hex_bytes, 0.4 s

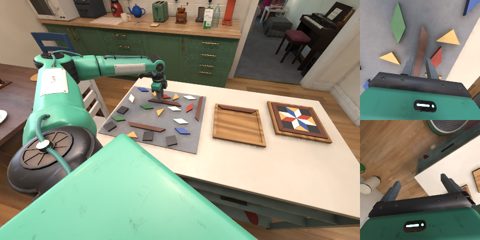R 610 270 -37, 0 100 0, -79 0 61, 110. L -117 528 634, 0 100 0, 24 0 97, 33. Base. Head 38 49. Camera 579, 0 76 65, 100 0 0

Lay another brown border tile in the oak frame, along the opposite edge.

8008008008008008000007DE7FA899800800800B23800800800800800
